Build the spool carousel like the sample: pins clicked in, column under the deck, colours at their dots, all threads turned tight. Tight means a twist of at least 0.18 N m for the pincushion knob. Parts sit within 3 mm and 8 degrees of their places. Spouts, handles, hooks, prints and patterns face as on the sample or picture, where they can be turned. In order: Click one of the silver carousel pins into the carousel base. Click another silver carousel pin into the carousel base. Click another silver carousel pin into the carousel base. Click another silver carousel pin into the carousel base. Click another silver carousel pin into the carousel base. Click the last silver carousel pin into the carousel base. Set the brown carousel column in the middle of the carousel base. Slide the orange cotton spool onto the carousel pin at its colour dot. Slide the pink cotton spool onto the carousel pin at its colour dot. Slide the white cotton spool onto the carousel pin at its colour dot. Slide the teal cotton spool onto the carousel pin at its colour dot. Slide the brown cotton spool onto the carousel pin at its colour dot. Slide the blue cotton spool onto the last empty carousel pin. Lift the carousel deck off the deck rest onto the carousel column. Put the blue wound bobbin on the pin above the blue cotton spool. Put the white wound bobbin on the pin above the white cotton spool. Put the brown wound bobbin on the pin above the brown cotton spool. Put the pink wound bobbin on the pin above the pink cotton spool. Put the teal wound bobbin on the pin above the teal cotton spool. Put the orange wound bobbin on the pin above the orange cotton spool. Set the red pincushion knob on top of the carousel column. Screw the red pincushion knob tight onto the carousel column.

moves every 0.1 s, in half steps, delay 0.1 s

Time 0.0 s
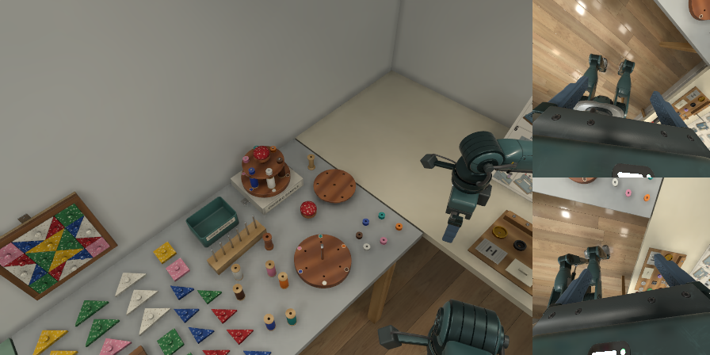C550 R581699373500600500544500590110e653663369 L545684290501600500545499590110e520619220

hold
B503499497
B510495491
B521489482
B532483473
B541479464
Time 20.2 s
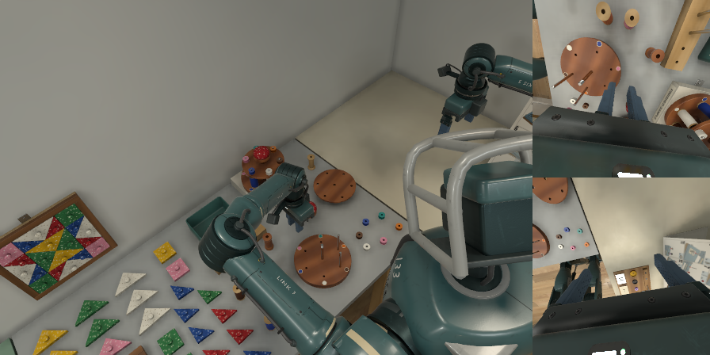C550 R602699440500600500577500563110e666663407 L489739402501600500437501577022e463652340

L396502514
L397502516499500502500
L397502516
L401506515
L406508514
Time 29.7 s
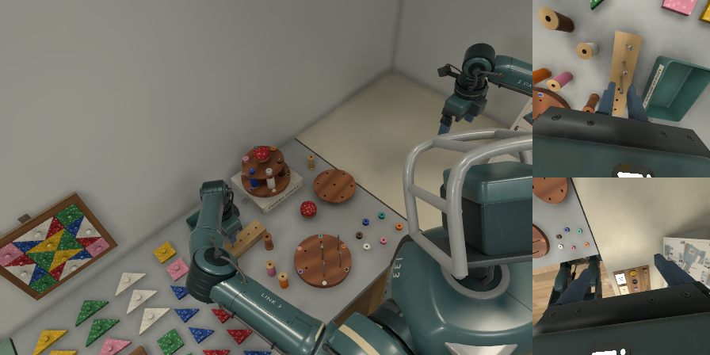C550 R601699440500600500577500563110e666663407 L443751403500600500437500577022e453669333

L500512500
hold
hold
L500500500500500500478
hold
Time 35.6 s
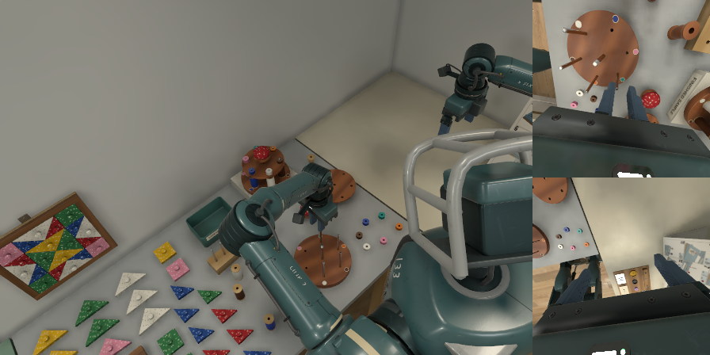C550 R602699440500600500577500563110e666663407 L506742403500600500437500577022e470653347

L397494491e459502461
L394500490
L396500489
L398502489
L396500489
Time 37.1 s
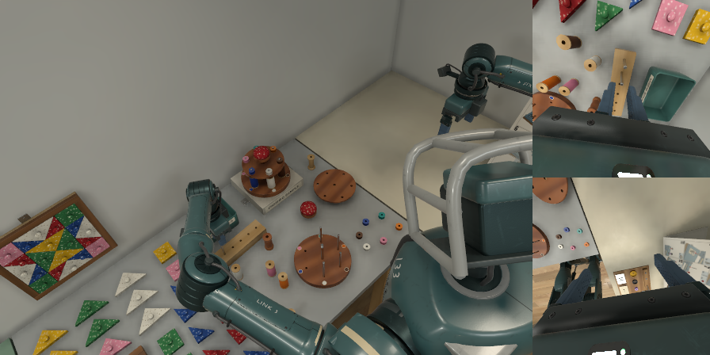C550 R601699440500600500577500563110e666663407 L437743397501600499437501577022e450665328

hold
hold
L500514500
L500528500
L500540500e496530499
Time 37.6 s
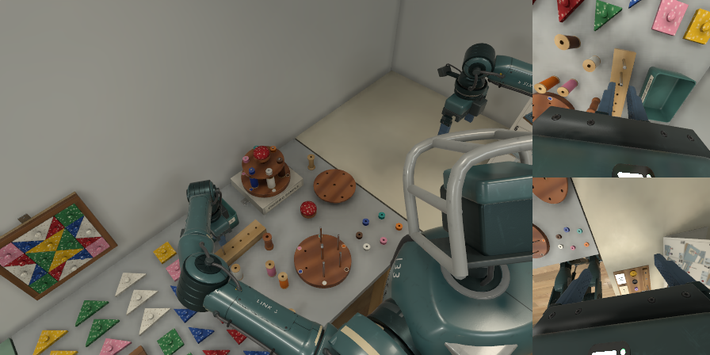C550 R602699440500600500577500563110e666663407 L437745397500600500437500577022e450665328

L500542500e496532499
L500536498e497528503
L500524500
L500512500
hold
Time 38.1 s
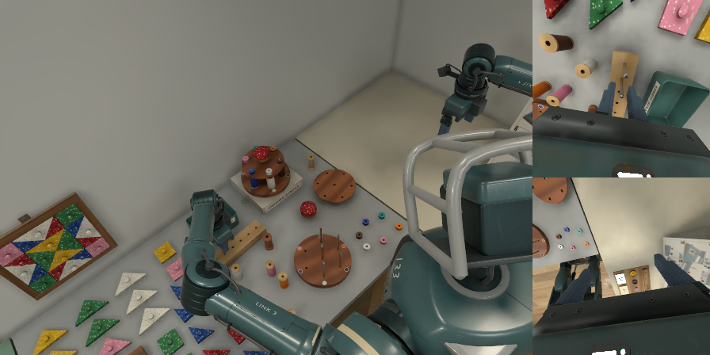C550 R601699440500600500577500563110e666663407 L436753397500600500437501577022e449672329

hold
L500500500500500502478
hold
hold
hold
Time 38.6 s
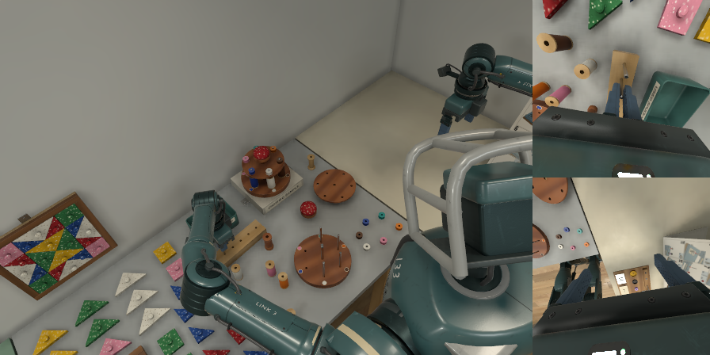C550 R602699440500600500577500563110e666663407 L436754397499600500437500577008e449672329

hold
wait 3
L500482500
L500464500
L500450500
L506448499
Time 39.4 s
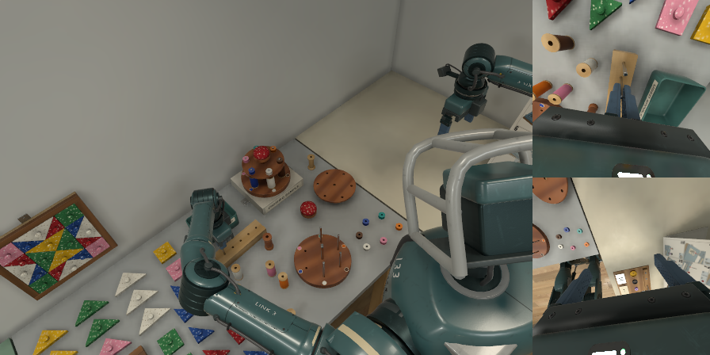C550 R601699440500600500577500563110e666663407 L436750397499600500437500577005e449670328

L529446493
L558450485500500498500
L581464479
L595480476e503458481
L599494475
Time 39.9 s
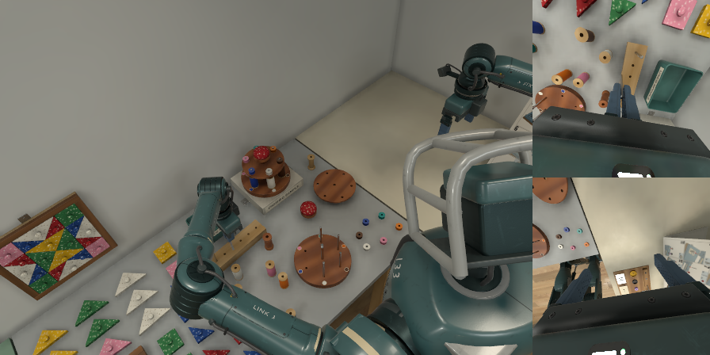C550 R602699440500600500577500563110e666663407 L447737394500600500437500577005e448660323

L601498474
L601500474
L601500476501500498500
L601504476
L599512475
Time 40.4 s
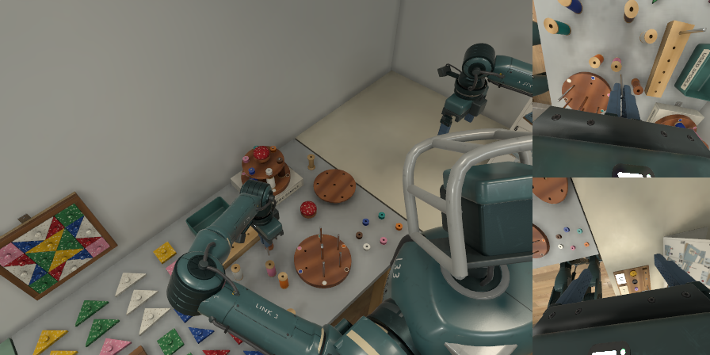C550 R601699440500600500577500563110e666663407 L474736387500600500437500577005e450653322

L591530477e521492534
L578542480e522500540
L550546487
L523540494
L505524497
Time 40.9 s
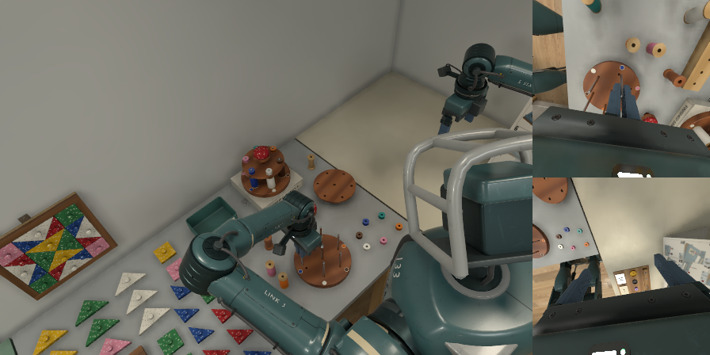C550 R602699440500600500577500563110e666663407 L495744382500600500437500577005e455652330

L502508500
hold
hold
L501506504
L504514507
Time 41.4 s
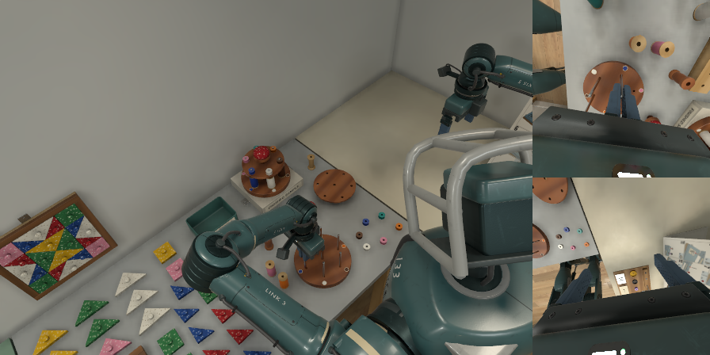C550 R602699440500600500577500563110e666663407 L496747381500600500436500577005e456654332

L504516507
L501516504
L500518500
L500522498
L500524500
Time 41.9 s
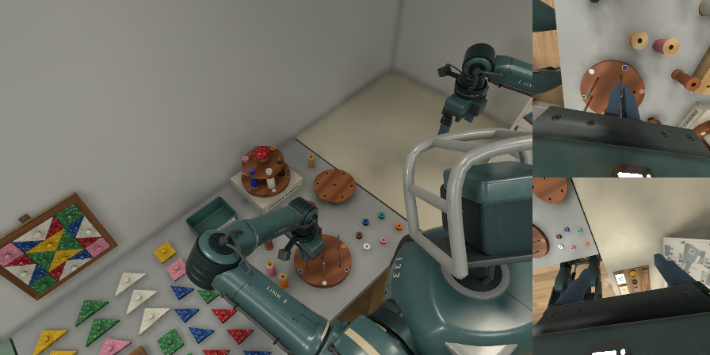C550 R602699440500600500577500563110e666663407 L497751383500600500436500577005e456657334

L500524500
L500520498
hold
L498516499500500500500
hold
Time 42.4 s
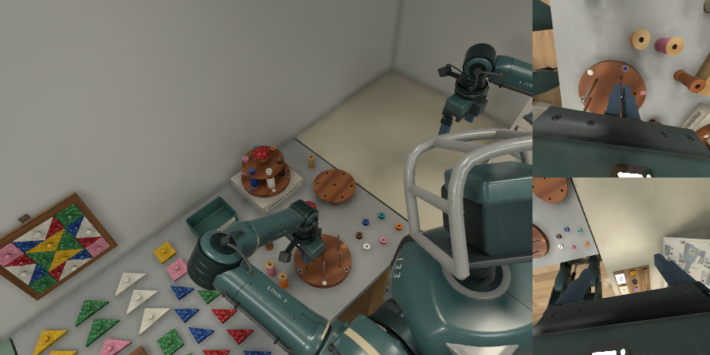C550 R602699440500600500577500563110e666663407 L497754383500600500437500577005e456658335

hold
L497508497
L497502497500500500517
hold
L500500500
hold
L500496500
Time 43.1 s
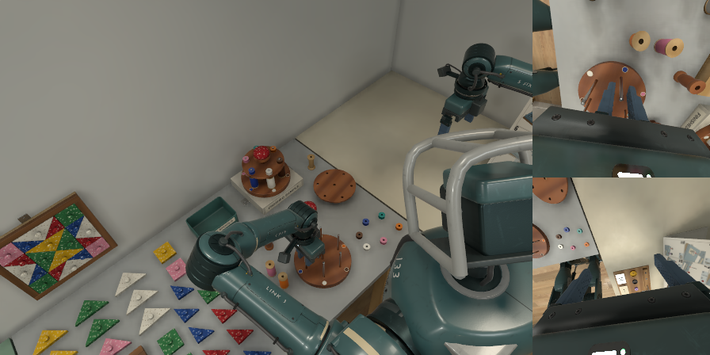C550 R601699440500600500577500563110e666663407 L497754382501600500437500577022e456658334

L500478500
L497456503
L479438505500504500500
L454436507500510500500
L426454511500518500500
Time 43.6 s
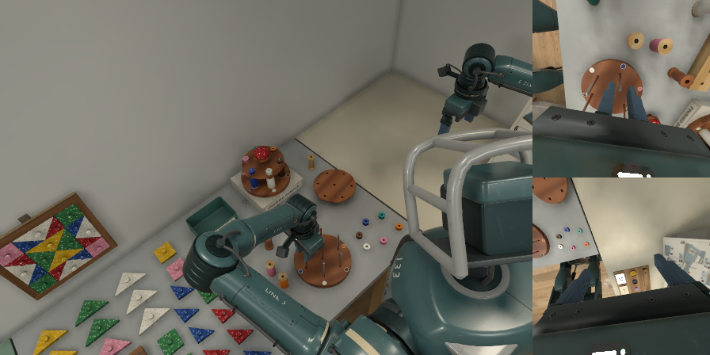C550 R602699440500600500577500563110e666663407 L495746383500600500437500578022e455654331

L404478512498522500500e478502460
L392494513498524500500
L390498514500524500500
L392500513500526502500
L392502513499526502500
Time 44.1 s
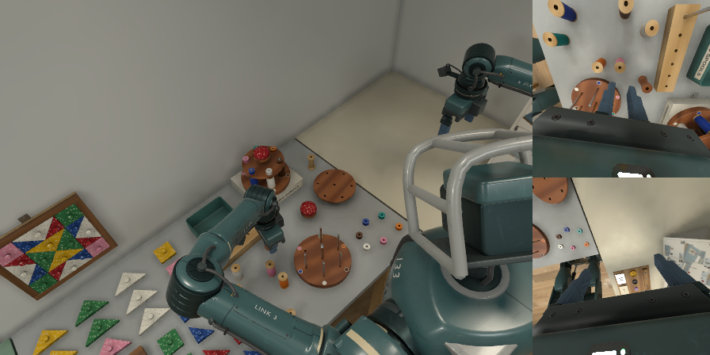C550 R602699440500600500577500563110e666663407 L471739387501600500454500589022e449656321

L392502513499524502500
L392504513500524500500
L394506515500524500500
L402510513498524500500
L426514511499518502500
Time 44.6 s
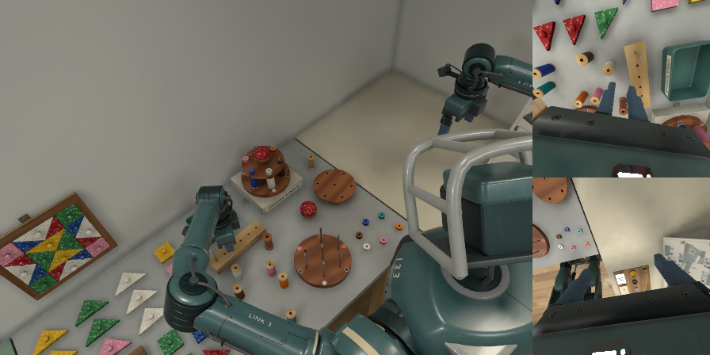C550 R601699440500600500577500563110e666663407 L442740390501600500474500597022e446663319

L452518506500512502500
L478512503
hold
hold
hold
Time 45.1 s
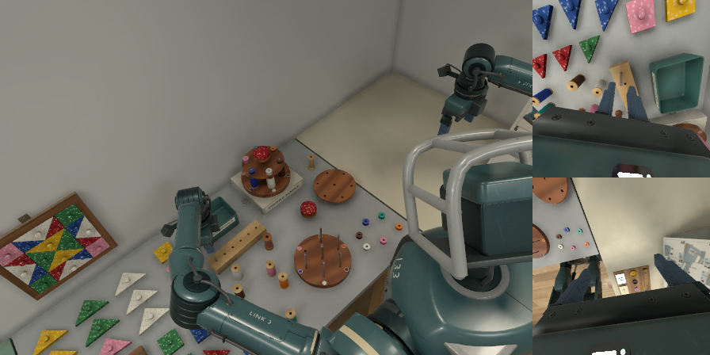C550 R601699440500600500577500563110e666663407 L430743392500600500484500599022e446668322

L500514500
L500528500
L501540498500502500500
L501544498
L501538498e502512508
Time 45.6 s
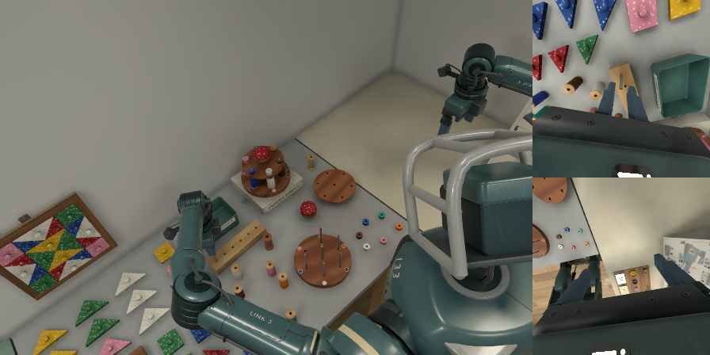C550 R601699440500600500577500563110e666663407 L431748392500600500484500599022e446670322

L500526500
hold
L500504500
hold
L500500500500500500478
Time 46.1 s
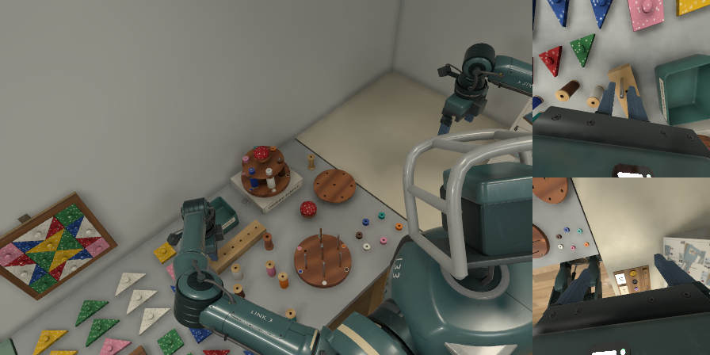C550 R601699440500600500577500563110e666663407 L431754392500600500484500599022e446673323

hold
hold
hold
hold
hold
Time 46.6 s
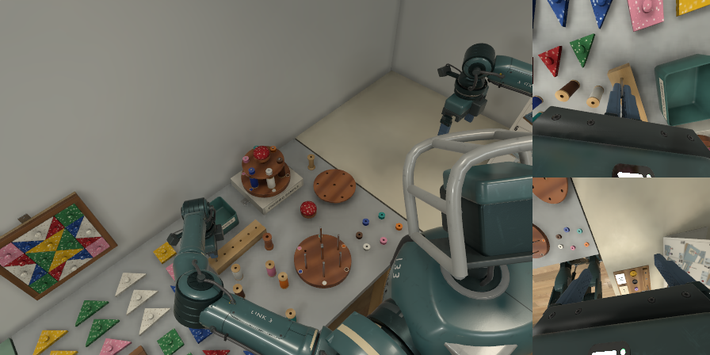C550 R601699440500600500577500563110e666663407 L431754392500600500484500599005e446673323

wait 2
L498484500
L500466500
L500450500
L506448500
L538458503
